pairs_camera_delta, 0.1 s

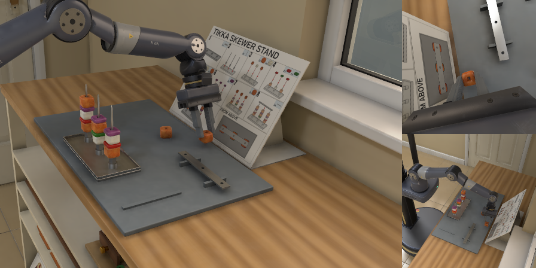R 12 -6 1293, 19 98 9, -79 21 -58, 28. Base. Camera 585, 6 -91 -42

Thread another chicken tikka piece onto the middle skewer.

position x=-15 y=-31 z=-18 rotation rx=-0.1 ry=+0.2 rz=+0.2 grip=-2 | base forward=+0 left=+0 turn_left=+0.0
